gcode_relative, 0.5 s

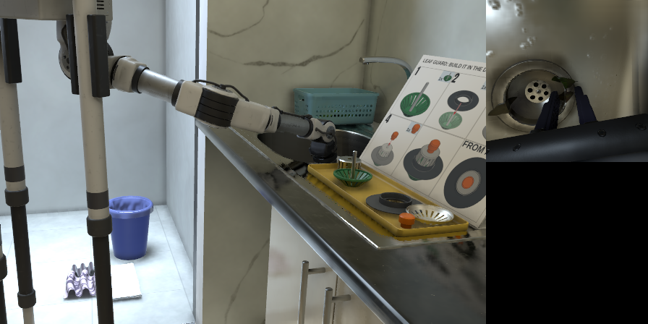R 710 -499 679, 25 -13 -96, 85 -44 28, 26. Base. Camera -646 -1026 1196, 82 51 -28, 54 -84 4

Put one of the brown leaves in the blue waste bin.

G91 G1 X-0.5 Y0.0 Z0.2 A-0.2 B-0.1 C0.2 S16.6
